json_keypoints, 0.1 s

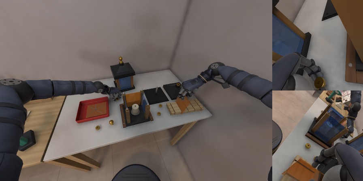R 527 -318 135, -1 4 -100, -17 98 4, 24, tips 15 27 124, 24 65 126, 6 66 125, -10 40 66, -21 39 59. L 614 156 15, 0 1 -100, -77 63 0, 18, tips 15 -31 124, 24 -64 125, 6 -64 125, -10 -43 55, -22 -42 51. Base. Head 0 45. Camera 132 0 590, 71 0 -70, 0 -100 0
{"right": {"points": [528.0, -322.9, 254.6, 530.6, -339.4, 133.8, 523.3, -296.5, 135.6], "thumb": [14.8, 27.3, 124.2], "index": [23.5, 65.5, 125.7], "middle": [6.2, 66.2, 125.4], "ring": [-9.7, 40.2, 65.6], "little": [-21.5, 38.9, 59.3]}, "left": {"points": [614.1, 155.1, 134.9, 599.3, 167.9, 15.0, 628.7, 143.9, 14.8], "thumb": [15.4, -30.6, 124.1], "index": [23.5, -63.5, 125.1], "middle": [5.9, -63.7, 124.6], "ring": [-10.0, -42.8, 55.5], "little": [-21.9, -42.0, 50.8]}, "base": [0.0, 0.0, 0.000], "head": [0.001, 0.782]}

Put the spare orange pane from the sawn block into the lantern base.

{"right": {"points": [528.2, -323.3, 255.0, 530.2, -336.0, 134.4, 524.1, -300.6, 135.9], "thumb": [14.8, 31.3, 124.2], "index": [23.5, 59.6, 125.7], "middle": [6.2, 61.3, 125.4], "little": [-20.7, 39.5, 59.5]}, "left": {"points": [614.2, 155.0, 134.8, 605.1, 163.2, 14.9, 623.1, 148.5, 14.8], "thumb": [15.3, -41.2, 120.6], "index": [22.5, -58.4, 123.2], "middle": [6.5, -58.6, 122.7], "ring": [-10.0, -42.6, 55.8], "little": [-21.2, -41.2, 51.4]}, "head": [0.002, 0.783]}
